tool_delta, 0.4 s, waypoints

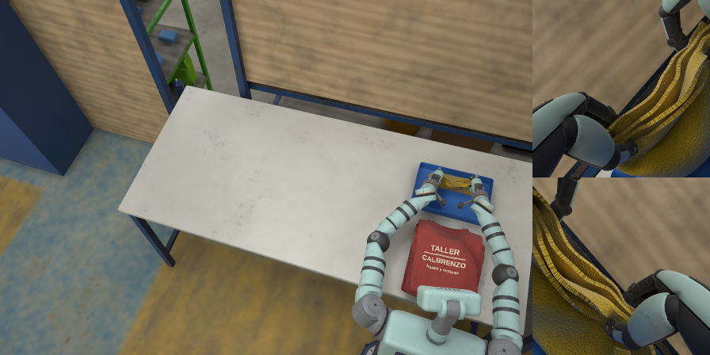R 730 1935 1053, 9 87 48, 15 -49 86, 9, tips 14 32 102, 18 53 105, 3 54 105. L 594 1932 1094, 25 87 42, -44 49 -75, 6, tips 14 -33 103, 18 -51 105, 3 -52 105. Base. Camera 2877, -8 86 51, 100 9 0

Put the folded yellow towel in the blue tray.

R507438528522500500491t501509497i500490497m500497499 L508561529477499500494t500489496i499510496m500504498 B500500500
